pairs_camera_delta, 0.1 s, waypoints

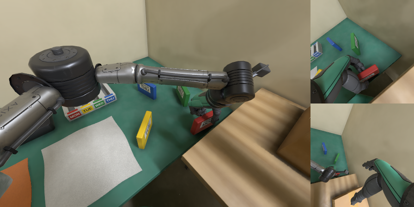R 265 -156 103, 1 70 72, 10 -72 69, 96, tips 15 -12 123, 21 106 124, 4 106 125, -13 107 122, -28 104 102. L 186 46 452, 28 74 61, 42 48 -77, 31, tips 15 -23 124, 23 -70 125, 6 -68 125, -10 -40 67, -22 -39 60. Base. Head 6 38. Camera 1281, -1 -69 -72

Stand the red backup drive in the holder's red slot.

R: position x=+0 y=+0 z=+0 rotation rx=+0.1 ry=+0.0 rz=-0.1 | L: position x=+0 y=+3 z=+3 grip=-7 thumb thumb_x=+0 thumb_y=-3 thumb_z=+0 index index_x=+0 index_y=+4 index_z=+0 middle middle_x=+0 middle_y=+5 middle_z=+0 ring ring_x=+0 ring_y=+1 ring_z=-1 little little_x=+0 little_y=+0 little_z=+0 | base forward=+0 left=+0 turn_left=+0.0 | head pan=-0.1 tilt=-0.2
